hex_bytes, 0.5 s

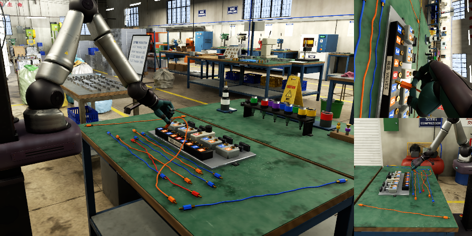R -22 375 1234, 64 77 -8, 13 -1 99, 0, tips 16 36 106, 19 53 108, 6 45 62, -10 43 56, -22 42 51. Base. Camera 510, 0 27 96, 100 0 0

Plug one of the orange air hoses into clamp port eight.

30D71BB3C65351A68DFEF7FF7F88098008087FD800800800800800800800800800800800800
